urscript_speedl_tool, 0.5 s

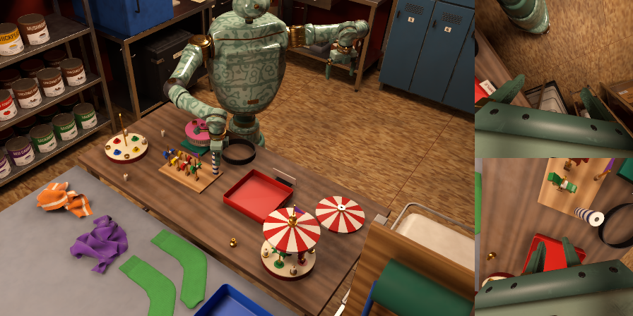R -74 1177 1356, 0 100 0, 5 0 100, 33. L 478 1011 1768, 0 100 0, 96 0 27, 110. Base. Camera 1352, 0 65 76, 100 -1 0

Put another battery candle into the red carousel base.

speedl(in_tool([0.160, -0.026, 0.030, 0.00, 0.00, 0.02]), a=5) # right
rq_move(172) # right
speedl(in_tool([0.000, 0.000, 0.000, 0.00, 0.00, 0.00]), a=5) # left
rq_move(0) # left
set_base([0.000, 0.000, 0.000])
